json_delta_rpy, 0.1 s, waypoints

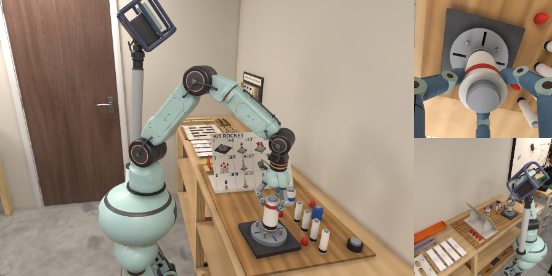R 422 -285 1034, 2 9 -100, 97 -25 0, 46, tips 0 -32 146, 27 16 146, -26 15 145. Base. Camera -28 -1072 1595, 23 91 -34, 97 -23 2

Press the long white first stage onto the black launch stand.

{"arm": {"position": {"x": -2.4, "y": -1.5, "z": -2.0}, "rotation": {"roll": 0.4, "pitch": 0.2, "yaw": 0.0}, "grip": 0.23, "thumb": {"thumb_x": 0.0, "thumb_y": 30.1, "thumb_z": -13.8}, "index": {"index_x": -35.7, "index_y": -21.5, "index_z": -22.8}, "middle": {"middle_x": 34.9, "middle_y": -20.6, "middle_z": -22.6}}, "base": {"forward": -0.3, "left": 0.2, "turn_left": 0.0}}
